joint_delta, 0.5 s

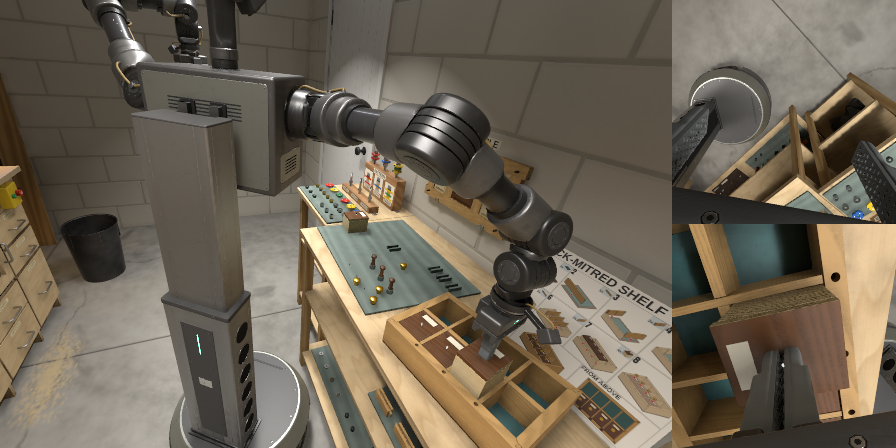R joints 79 141 -120 87 -54 10 -13, -150 -711 1016, 0 0 -100, -76 64 0, 3. L joints 156 46 -137 111 -83 41 -150, 423 402 1372, 0 0 -100, 94 -33 0, 110. Torso joints 908. Base. Camera -673 -497 1519, 86 22 -47, 29 -95 8

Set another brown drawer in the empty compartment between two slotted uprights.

R568479424453533479477497 L500501499499500499498500 B500500500
